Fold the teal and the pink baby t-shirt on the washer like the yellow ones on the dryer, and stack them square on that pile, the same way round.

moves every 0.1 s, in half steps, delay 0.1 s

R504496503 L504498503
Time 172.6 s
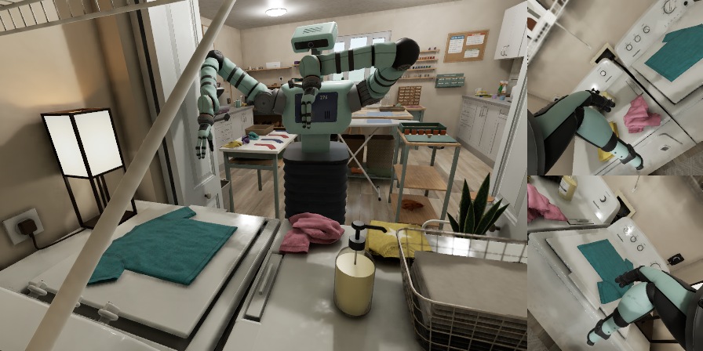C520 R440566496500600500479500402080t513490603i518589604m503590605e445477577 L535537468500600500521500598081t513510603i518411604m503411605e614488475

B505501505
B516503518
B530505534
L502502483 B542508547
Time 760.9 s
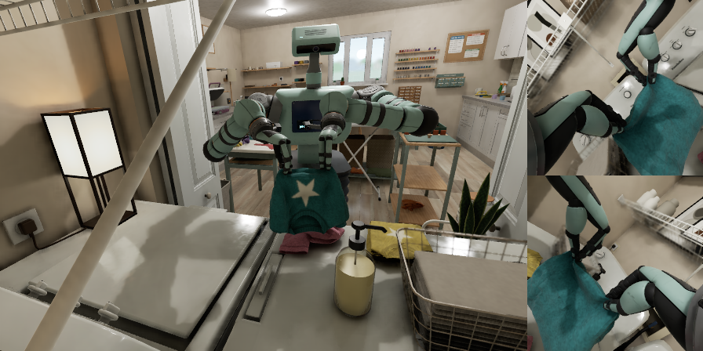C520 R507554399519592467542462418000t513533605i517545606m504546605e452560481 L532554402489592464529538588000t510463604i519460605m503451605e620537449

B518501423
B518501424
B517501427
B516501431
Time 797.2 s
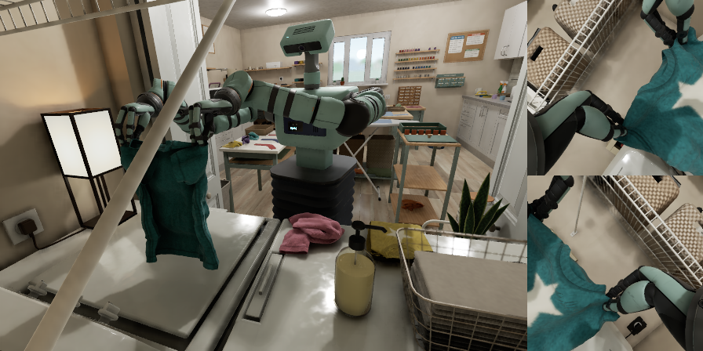C520 R422529392484582445484443419000t513531606i519544606m501543607e440541499 L465529379484582445545556569000t512470605i518457606m502461605e555527415

hold
hold
L504496502
hold
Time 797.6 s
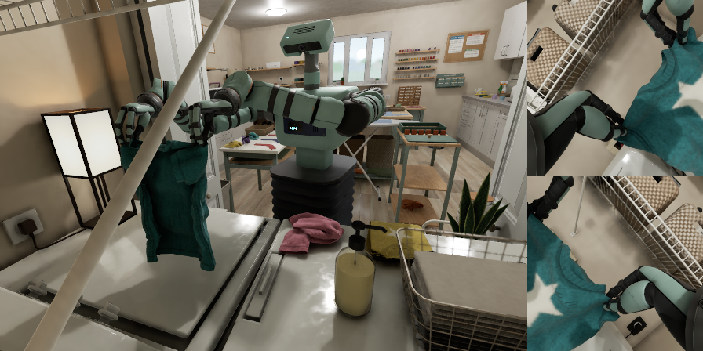C520 R422529392484582445484443419000t513531606i519544606m501543607e440541499 L464529379484582445545556569000t512470605i518457606m502461605e555527415

hold
hold
hold
hold
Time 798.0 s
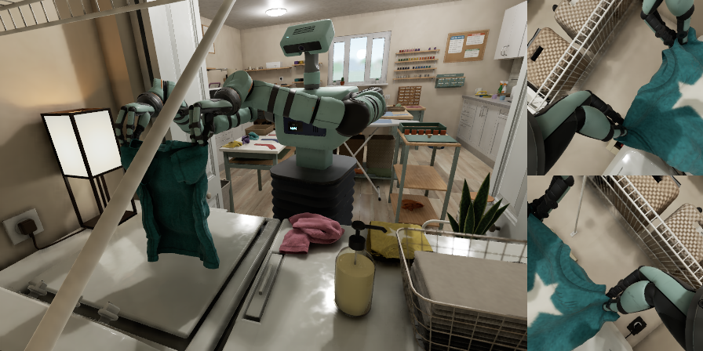C520 R422529392484582445484443419000t513531606i519544606m501543607e440541499 L465529380484582445545556569000t512470605i518457606m502461605e555527415

hold
hold
hold
hold
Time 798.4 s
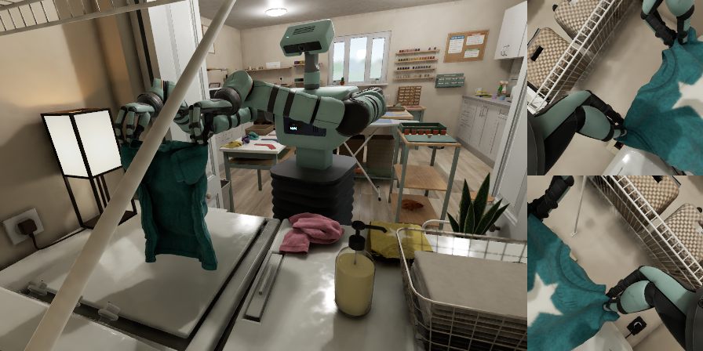C520 R422529392484582445484443419000t513531606i519544606m501543607e440541499 L465529379484582445545556569000t512470605i518457606m502461605e555527415

hold
hold
hold
hold
hold
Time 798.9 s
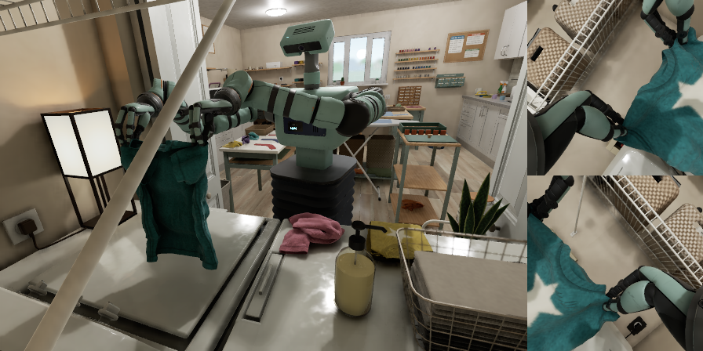C520 R422529392484582445484443419000t513531606i519544606m501543607e440541499 L465529380484582445545556569000t512470605i518457606m502461605e555527415

hold
R499502496 L501506494
R495510489498500501500 L498514490
R494516485497500500500 L496520488e498502501
